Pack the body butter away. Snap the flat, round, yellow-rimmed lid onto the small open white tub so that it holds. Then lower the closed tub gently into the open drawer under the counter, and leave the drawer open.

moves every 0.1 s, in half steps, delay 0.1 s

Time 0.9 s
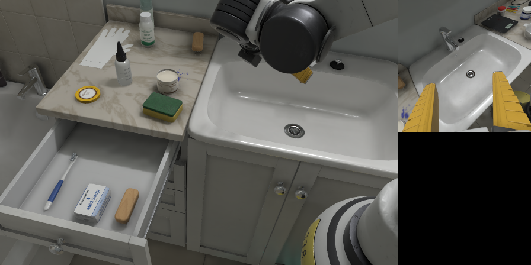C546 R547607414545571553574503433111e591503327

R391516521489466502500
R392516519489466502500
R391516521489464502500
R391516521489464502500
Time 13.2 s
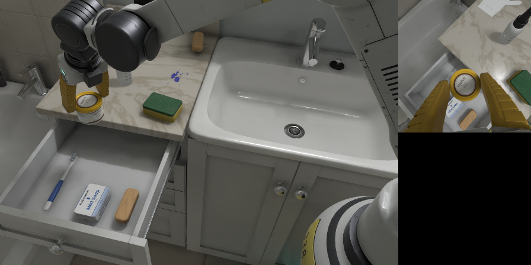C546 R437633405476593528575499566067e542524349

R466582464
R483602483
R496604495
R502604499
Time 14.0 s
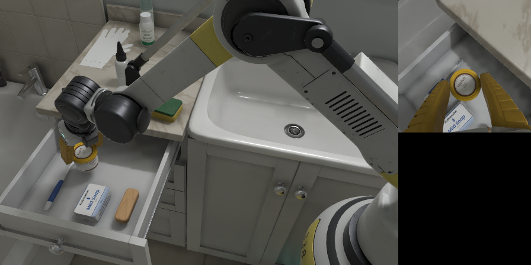C546 R430672399475593527573500569067e523545352

R500538500
R500522500
R500512500
R502508499
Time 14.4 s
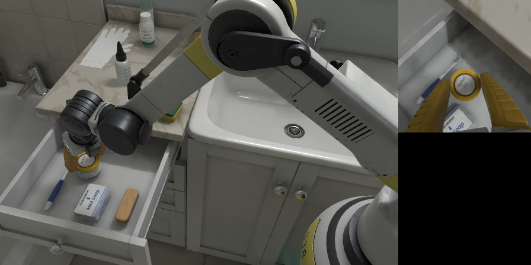C546 R430679399475593527573500569067e520551353

R500508500
R500504500
hold
hold
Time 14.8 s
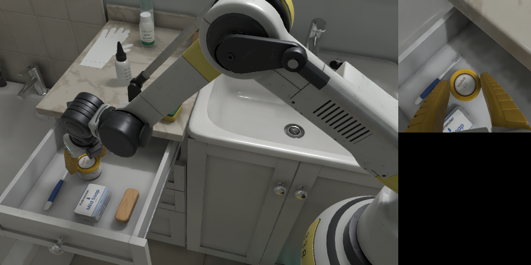C546 R430680399475593527573500569067e520552353

R500500500
hold
R500504500
R500508500
R500500500
hold
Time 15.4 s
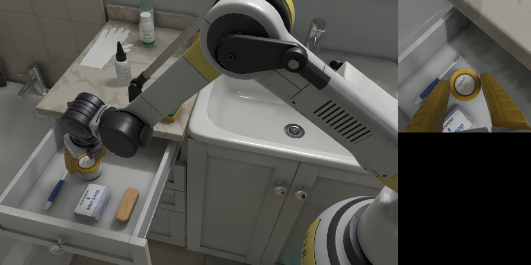C546 R430681399475593527573500569067e519552353

hold
hold
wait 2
R500500500500500500529
hold
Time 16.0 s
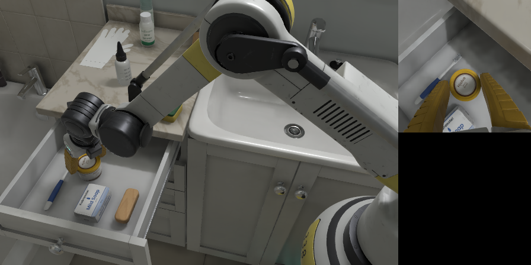C546 R430681399475593527573500569067e520552353

hold
hold
hold
hold
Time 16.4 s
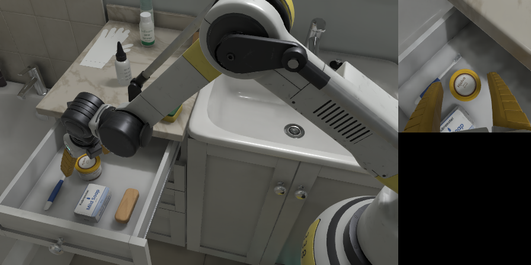C546 R430681399475593526573500569093e520552353

R500494500
R500476500
R502454499
R505430496
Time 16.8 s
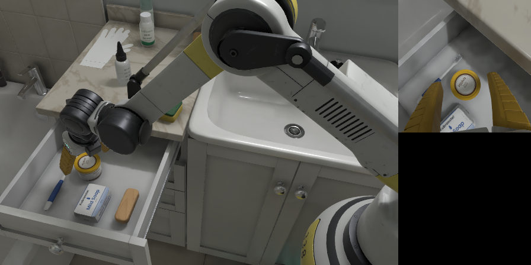C546 R430677399475593526573500569093e520551353

R508412493
R512402487
R517400483
R518402481501500502500
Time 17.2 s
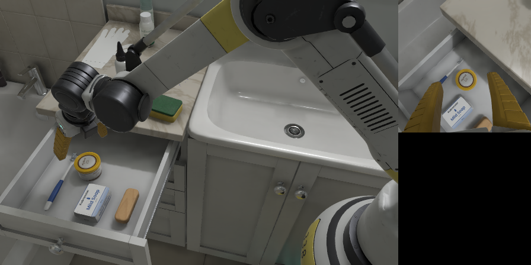C546 R432658396475593526573500569093e528538350

R517408483
R514426485
R511444491
R506472495
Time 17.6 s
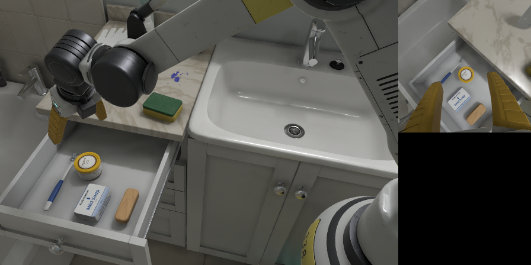C546 R436640393475593527573500569093e538526345

hold
hold
hold
hold
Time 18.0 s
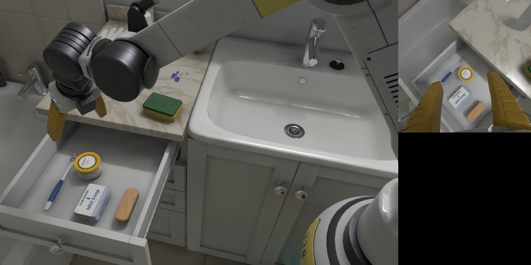C546 R436638393475593527573500569093e540524344

hold
hold
hold
hold
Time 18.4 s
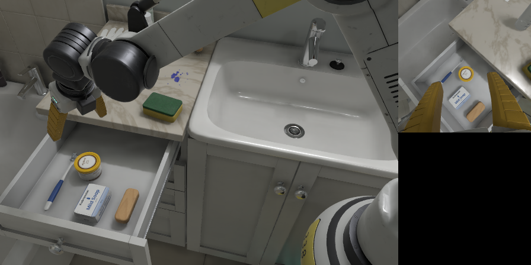C546 R436638393475593527573500569093e540524344

hold
hold
hold
hold
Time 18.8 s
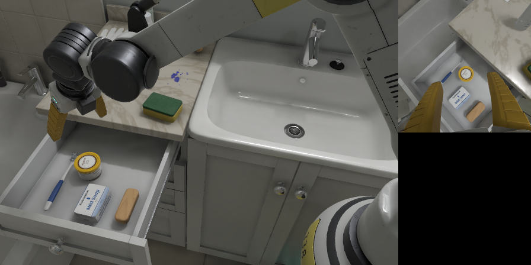C546 R436638393475593527573500569093e540524344

done
